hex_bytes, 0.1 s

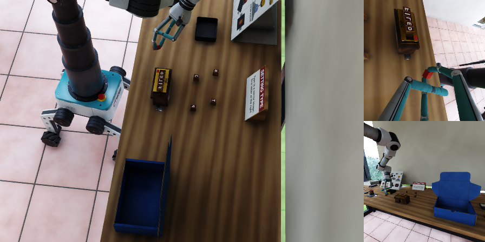R -64 1487 1162, -48 82 -31, -71 -15 69, 46, tips 0 54 154, 15 8 200, -16 9 200. Base. Camera 1568, 1 87 49, 100 -2 0

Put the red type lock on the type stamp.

8737627F68D97F698BD19800800800800800800800800800800800800
